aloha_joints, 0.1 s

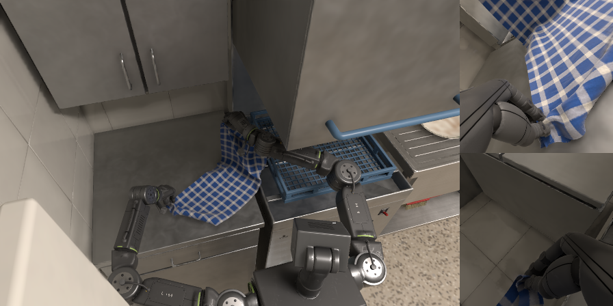R joints 104 17 -88 75 22 -33 76, 707 68 312, 73 37 -57, 50 27 82, 0, tips 12 34 104, 18 43 106, 4 42 105, -11 38 102, -23 39 92. L joints 107 71 -101 92 113 -61 -29, 538 339 93, 0 0 -100, -70 72 0, 0, tips 15 -33 105, 18 -46 107, 4 -43 106, -11 -38 103, -23 -39 92. Torso joints 561. Camera -178 266 1188, 63 -15 -76, -25 -97 -1
[1.875, 1.237, -1.767, 1.600, 1.967, -1.073, -0.506, 0.00, 0.015, -0.033, 0.105, 0.018, -0.046, 0.107, 0.004, -0.043, 0.106, -0.011, -0.038, 0.103, -0.023, -0.039, 0.092, 1.816, 0.288, -1.535, 1.309, 0.381, -0.570, 1.321, 0.00, 0.012, 0.034, 0.104, 0.018, 0.043, 0.106, 0.004, 0.042, 0.105, -0.011, 0.038, 0.102, -0.023, 0.039, 0.092, 0.561]

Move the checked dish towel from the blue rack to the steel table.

[1.899, 1.241, -1.812, 1.567, 1.994, -1.068, -0.556, 0.00, 0.020, -0.074, 0.077, 0.015, -0.018, 0.092, 0.004, -0.030, 0.098, -0.010, -0.039, 0.103, -0.023, -0.039, 0.092, 1.805, 0.251, -1.530, 1.279, 0.372, -0.568, 1.322, 0.00, 0.019, 0.074, 0.077, 0.015, 0.019, 0.092, 0.004, 0.030, 0.098, -0.011, 0.039, 0.102, -0.023, 0.040, 0.092, 0.561]
